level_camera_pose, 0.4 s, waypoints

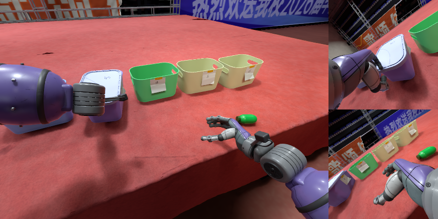R 156 379 361, -84 39 37, 40 0 91, 80, tips 15 -1 124, 21 94 125, 4 94 125, -13 95 122. L -252 335 428, -20 93 32, 50 37 -78, 12, tips 17 -28 106, 17 -65 107, 6 -43 74, -10 -41 66. Camera 477, 0 63 78, 100 0 0
R539595340416539537540500591080t500500500i500500500m500500500r500500500 L437584357480593532550537422012t500500500i500500500m500500500r500500500

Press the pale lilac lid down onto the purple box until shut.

L437584357480593531550537422012i501499500
